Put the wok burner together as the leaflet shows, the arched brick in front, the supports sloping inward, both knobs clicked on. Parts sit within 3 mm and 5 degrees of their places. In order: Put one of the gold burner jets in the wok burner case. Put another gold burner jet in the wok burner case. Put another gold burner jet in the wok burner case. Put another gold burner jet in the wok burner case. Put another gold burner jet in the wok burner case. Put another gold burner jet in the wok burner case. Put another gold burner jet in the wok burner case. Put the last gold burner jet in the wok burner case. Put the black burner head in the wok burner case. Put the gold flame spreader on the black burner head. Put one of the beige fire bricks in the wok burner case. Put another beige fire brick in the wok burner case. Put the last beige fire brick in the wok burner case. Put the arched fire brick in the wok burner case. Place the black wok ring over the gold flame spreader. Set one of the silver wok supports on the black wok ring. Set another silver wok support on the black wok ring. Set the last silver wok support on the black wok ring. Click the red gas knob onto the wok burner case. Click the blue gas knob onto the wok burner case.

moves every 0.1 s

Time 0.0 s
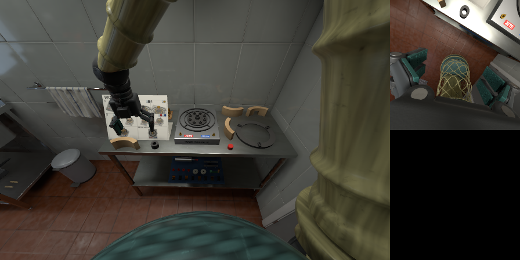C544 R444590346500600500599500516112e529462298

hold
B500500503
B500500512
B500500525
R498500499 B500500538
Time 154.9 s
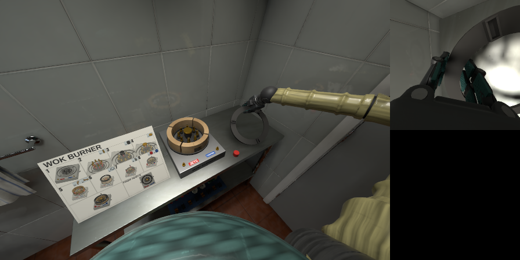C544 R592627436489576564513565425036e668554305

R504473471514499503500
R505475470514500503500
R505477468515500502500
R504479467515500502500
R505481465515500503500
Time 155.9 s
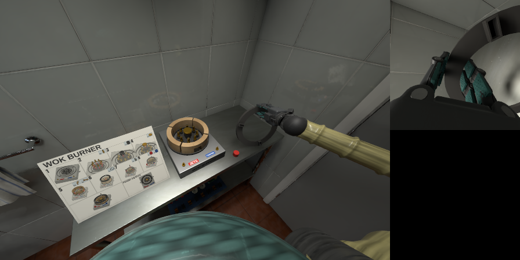C544 R597608405483528594505596472036e684587258

R498493494
hold
R496495498
hold
R496495498
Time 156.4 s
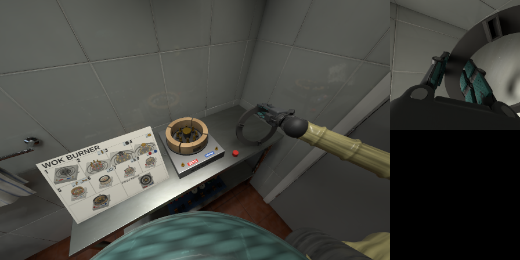C544 R596608403483527595504596473036e682588257

R495489498
R491482497
R478477495499496500500
R465475493500492500500
R459476492501488500500
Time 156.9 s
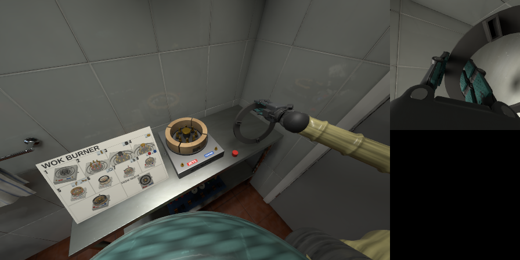C544 R587600401478528593505596472036e681585261

R458478491501484499500
R458479491500483499500
R459480491500483499500
R460481491500483500500
R462480492500483500500
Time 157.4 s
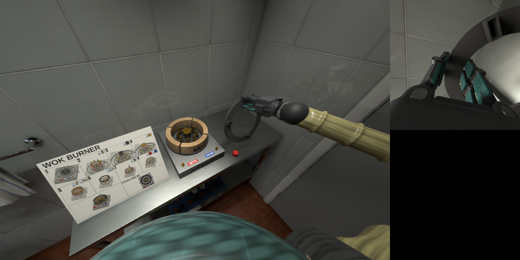C544 R566590397450528582514596476036e682579268

R463480491500483499500
R463480491501483499500
R466481492501483500500
R467482493500484499500
R466481492500485499500
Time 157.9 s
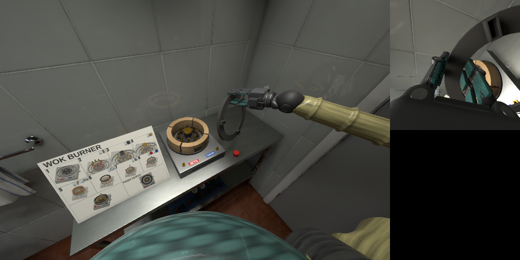C544 R547581393426528562520596481036e680569279

R466481491501486499500
R465481491501485499500e490486525
R464481491500484499500
R464481492500484500500
R465480492501485500500
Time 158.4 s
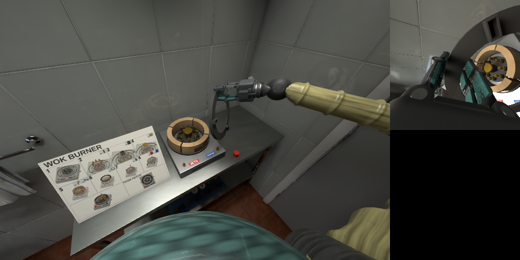C544 R529572389411527538525596488036e675561293

R466481493501487499500
R469484493501492499500
R476489495501497499500
R486497496500499499500
R494502497
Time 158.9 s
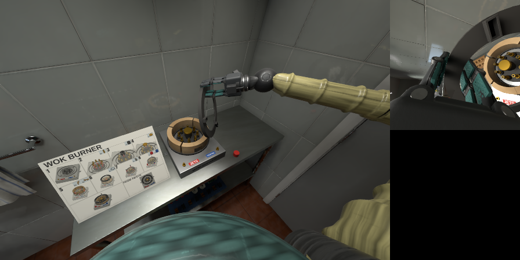C544 R514567386407527526526596493036e669556305

R498503499
R500501500
hold
hold
R500501498
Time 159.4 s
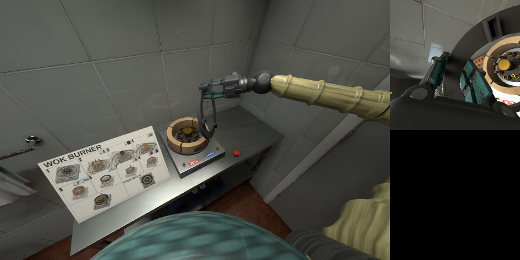C544 R514569386407527525526596493036e668556306

R500506498
R500511499
R500515499
R500517499e501509501
R499516499499500498500e499508503
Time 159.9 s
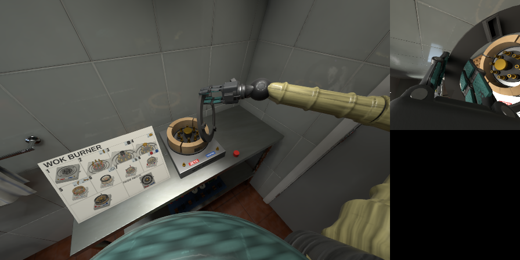C544 R514577386407527526526596493036e668560306

R497511500499500497500e496498505
R492506500499500495500e492488509
R483503502498500492500e486475516
R476502505497500490500e477461523
R470504507496500488500e469452528
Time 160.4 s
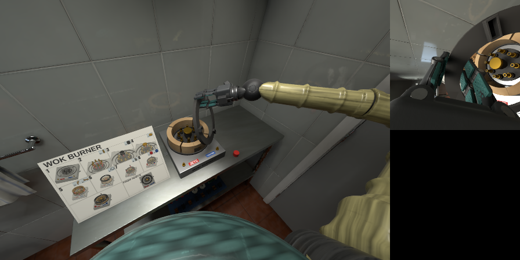C544 R509582387410535525534594491036e662551313

R467507507496500485500e461445530
R468508507496500484500e455444529
R470509507497500484500e453445525
R474511505496500484500e452450522
R476512505496500484500e451455520
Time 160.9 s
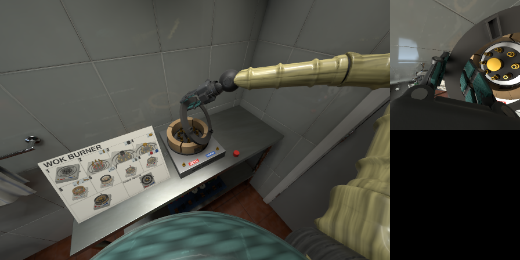C544 R491590392423560521558580483036e640525328

R478514505496500484500
R478514504497500484500
R479516504497500485500
R480517504497499485500
R481519503496499485500
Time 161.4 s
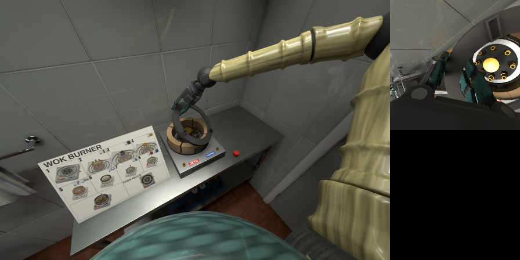C544 R480600396442580516577560478036e614509338

R482520504496500485500e451487516
R483522504496500485500
R483522503496500485500
R484523502497499486500
R485524502497499486500
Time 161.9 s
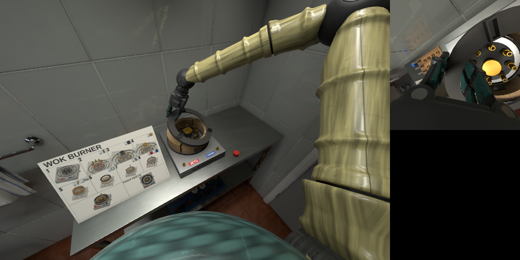C544 R471614398466594509590535475036e587504346

R488523502497500487500e456503513
R490519502497500489500
R493513501498500492500
R496507500499500495500
hold
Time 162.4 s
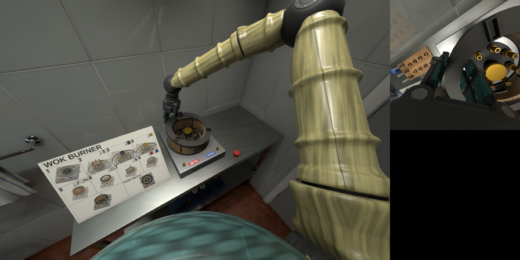C544 R467624399483598505595517474036e569505351

hold
R500498499
hold
R500498499
hold
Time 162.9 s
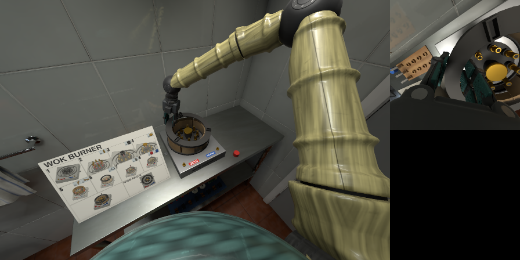C544 R467624399484599505595517474036e569506351

hold
R499501501499500498500
R497506503499500496500
R495508504499500494500
R494508502499499494500
